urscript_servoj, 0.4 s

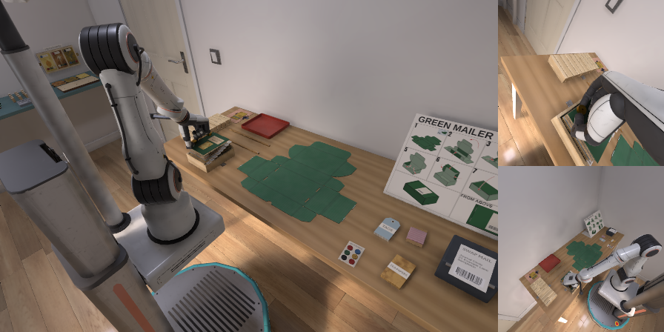R joints -45 -1 138 -60 15 66, 411 318 87, 0 -1 -100, 89 45 0, 10, tips 25 44 154, 25 87 155, 9 62 102, -14 57 91, -30 56 82. Torso joints 477. Base. Camera -175 -634 749, 55 58 -60, 67 -74 -10
servoj([-0.7818, -0.0228, 2.4133, -1.0395, 0.2683, 1.1454])
rq_move(237)
set_thumb([0.025, 0.044, 0.154])
set_index([0.025, 0.087, 0.155])
set_middle([0.009, 0.062, 0.102])
set_ring([-0.014, 0.057, 0.091])
set_little([-0.030, 0.056, 0.082])
set_torso([0.477])
set_base([0.000, 0.000, 0.0000])

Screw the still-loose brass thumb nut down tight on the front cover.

servoj([-0.9431, 0.0558, 2.3215, -1.1946, 0.7339, 1.5989])
rq_move(255)
set_thumb([0.025, 0.052, 0.152])
set_index([0.026, 0.082, 0.154])
set_middle([0.009, 0.062, 0.095])
set_ring([-0.014, 0.058, 0.085])
set_little([-0.029, 0.057, 0.077])
set_base([0.000, 0.000, -0.0002])
